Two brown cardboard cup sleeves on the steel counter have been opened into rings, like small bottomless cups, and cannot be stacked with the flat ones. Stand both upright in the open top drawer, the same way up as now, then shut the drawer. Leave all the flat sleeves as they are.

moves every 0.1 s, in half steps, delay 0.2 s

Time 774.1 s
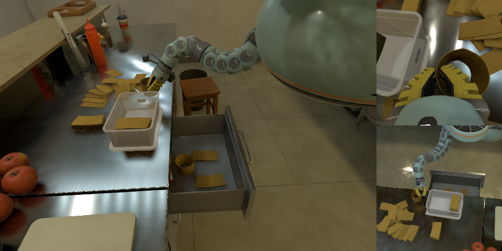C539 R453612449439577480468500595001e520578439

R562494507500508500500
R580492495500510500500e561528476
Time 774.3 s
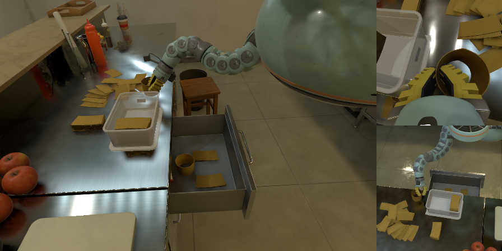C539 R457611450438576481470499595001e523579438

R590494479500514500500
R590498462499514498500
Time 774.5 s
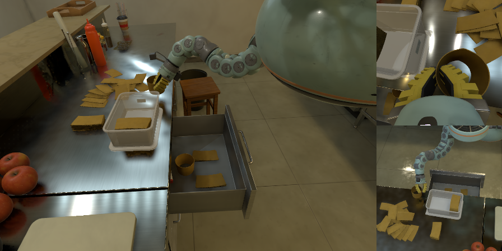C539 R465610450437576484474499597001e529582435

R583506446498516500500
R580516433498518500500
